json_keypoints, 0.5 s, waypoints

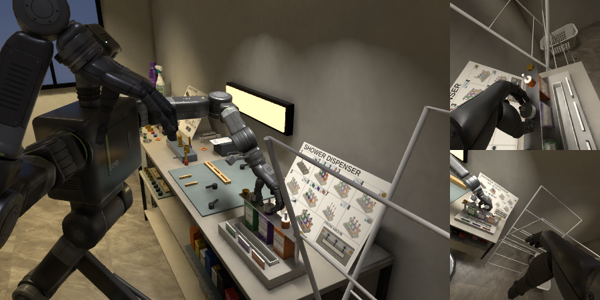R 322 -344 548, 0 0 -100, 89 45 0, 96, tips 15 -12 123, 21 106 124, 4 106 125, -13 107 122, -28 104 102. L 518 94 165, 0 0 -100, -90 43 0, 40, tips 15 -19 124, 23 -74 125, 7 -74 125, -10 -41 66, -22 -39 60. Base. Camera 596 -845 736, -21 90 -37, 98 22 -2
{"right": {"points": [322.2, -343.9, 668.0, 270.2, -369.7, 548.0, 373.9, -317.7, 548.0], "thumb": [15.0, -12.1, 123.1], "index": [21.1, 105.7, 124.2], "middle": [4.0, 106.3, 125.3], "ring": [-12.5, 106.7, 121.6], "little": [-28.1, 104.4, 102.2]}, "left": {"points": [517.5, 93.9, 285.4, 490.3, 107.3, 165.5, 544.7, 81.5, 165.4], "thumb": [14.8, -19.0, 124.4], "index": [23.4, -74.2, 125.3], "middle": [6.5, -74.3, 125.2], "ring": [-9.8, -40.5, 66.2], "little": [-21.6, -39.4, 59.7]}, "base": [0.0, 0.0, 0.000]}

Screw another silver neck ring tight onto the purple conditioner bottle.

{"right": {"points": [322.5, -344.7, 667.8, 270.5, -370.4, 547.8, 374.2, -318.4, 547.8], "thumb": [14.9, -12.0, 123.1]}, "left": {"points": [517.4, 92.3, 285.9, 493.2, 80.2, 165.8, 542.2, 105.7, 166.1], "thumb": [14.8, -22.5, 124.4], "index": [23.4, -71.2, 125.3], "middle": [6.5, -70.8, 125.2], "ring": [-9.8, -40.7, 65.9], "little": [-21.4, -39.2, 59.1]}}
